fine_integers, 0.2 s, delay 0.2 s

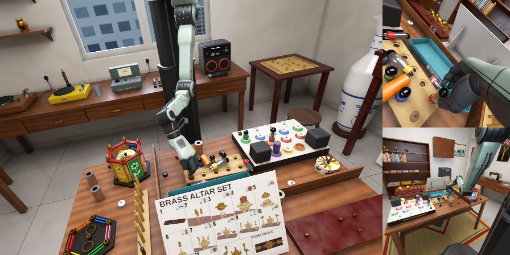R 541 -375 106, 0 0 -100, 100 -1 0, 33, tips 20 31 148, 30 82 150, 8 83 149, -13 48 80. Base. Camera 1174 -711 818, -71 42 -56, 56 82 -10
54071,-37471,10622,-22331,-22093,-38,3262,2005,3105,14834,3049,8235,14965,781,8319,14915,-1337,4837,7968,0,0,0

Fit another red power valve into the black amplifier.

54005,-37434,9442,-22381,-22091,-22,3545,1942,2862,14844,3120,8281,15033,780,8267,14927,-1336,4825,7973,10,2,0
